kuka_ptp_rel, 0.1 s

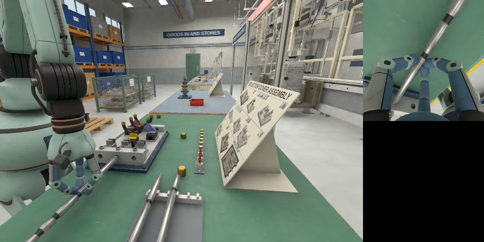R joints 33 37 117 1 20 146, 351 -252 847, -1 -5 -100, -100 1 1, 7, tips 0 -19 146, 6 6 141, -5 6 141. Torso joints 305. Base. Camera 646 -556 1120, -14 95 -29, 99 14 -2

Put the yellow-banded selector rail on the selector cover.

PTP_REL {A1 -0.33, A2 -0.22, A3 0.35, A4 -0.09, A5 -0.13, A6 0.41}
GRIP(0.0)
